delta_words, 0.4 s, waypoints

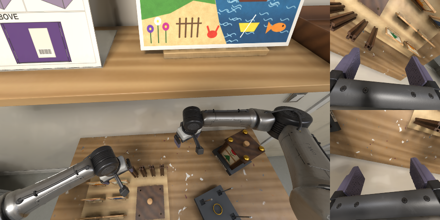R 105 588 285, 0 100 0, -89 0 -47, 94. L -201 619 137, 0 100 0, -88 0 -47, 94. Base. Head -28 52. Camera 881, 0 78 62, 100 0 0

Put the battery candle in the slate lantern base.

R right 0 L right 0 tipaway 0 B545603412
